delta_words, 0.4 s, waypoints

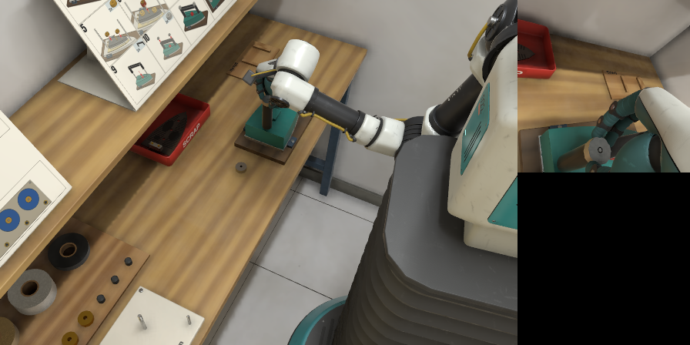R 31 865 897, 0 100 1, -40 -1 92, 22, tips 15 27 124, 24 64 125, 6 64 124, -10 42 56, -22 42 51. Base. Camera 1035, 1 79 61, 100 -1 0

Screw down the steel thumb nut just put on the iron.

R down 1 away 1 ccw 27 open 9t500495500i500505500m500505500r500499500l500499500 B500500500
